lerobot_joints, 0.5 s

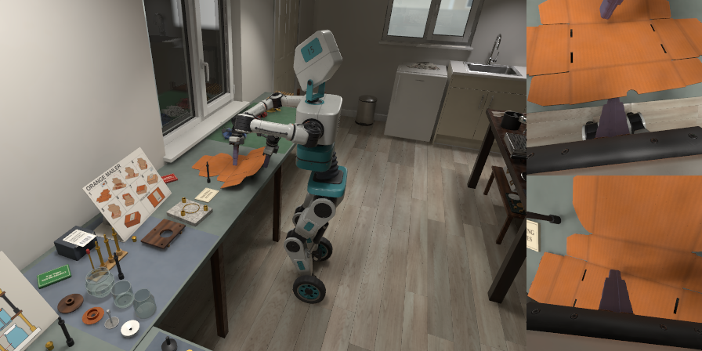R joints 84 19 -102 72 -76 60 -130, 524 -6 44, -3 35 -93, -4 -94 -35, 0. L joints 102 18 -117 132 -116 62 -60, 323 17 77, 24 -18 -95, -4 -98 17, 0. Torso joints 354. Base. Camera -144 1741 1064, 23 -83 -51, -96 -27 1
{"right_j1.pos": 83.9, "right_j2.pos": 18.7, "right_j3.pos": -101.7, "right_j4.pos": 72.4, "right_j5.pos": -76.0, "right_j6.pos": 60.1, "right_j7.pos": -129.8, "right_grip.pos": 0, "left_j1.pos": 102.5, "left_j2.pos": 18.0, "left_j3.pos": -117.4, "left_j4.pos": 131.6, "left_j5.pos": -115.8, "left_j6.pos": 61.8, "left_j7.pos": -60.3, "left_grip.pos": 0, "t1.pos": 354.4, "forward.pos": 0.0, "left.pos": 0.0, "turn_left.pos": 0.0}

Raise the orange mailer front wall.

{"right_j1.pos": 87.3, "right_j2.pos": 26.8, "right_j3.pos": -109.2, "right_j4.pos": 92.6, "right_j5.pos": -89.4, "right_j6.pos": 49.8, "right_j7.pos": -111.9, "right_grip.pos": 0, "left_j1.pos": 100.6, "left_j2.pos": 17.7, "left_j3.pos": -119.0, "left_j4.pos": 131.5, "left_j5.pos": -118.8, "left_j6.pos": 61.2, "left_j7.pos": -58.8, "left_grip.pos": 0, "t1.pos": 356.2, "forward.pos": 0.1, "left.pos": 0.0, "turn_left.pos": 0.0}
